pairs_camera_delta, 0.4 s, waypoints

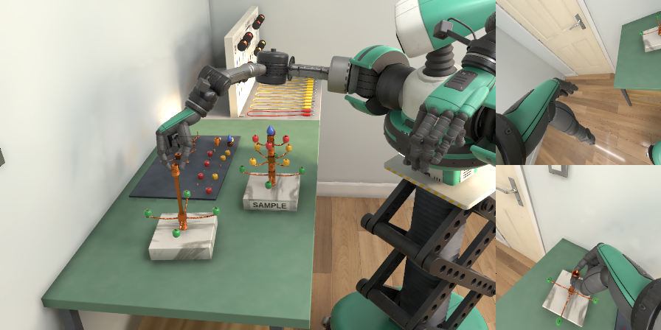R -173 0 1067, 6 100 0, -100 6 0, 5, tips 15 32 124, 16 59 125, 7 45 63, -10 42 56, -22 42 51. L 311 -25 751, 6 88 47, 86 -29 43, 96, tips 15 12 123, 21 -106 124, 4 -106 125, -13 -107 122, -28 -104 102. Base. Camera 1537, -6 -88 -47

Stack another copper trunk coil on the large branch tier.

R: position x=+0 y=+8 z=+5 grip=-5 thumb thumb_x=+3 thumb_y=+15 thumb_z=-5 index index_x=+2 index_y=-13 index_z=-5 middle middle_x=+0 middle_y=+0 middle_z=+0 ring ring_x=+0 ring_y=+0 ring_z=+0 little little_x=+0 little_y=+0 little_z=+0 | L: position x=+0 y=+0 z=+0 | base forward=+0 left=+0 turn_left=+0.0
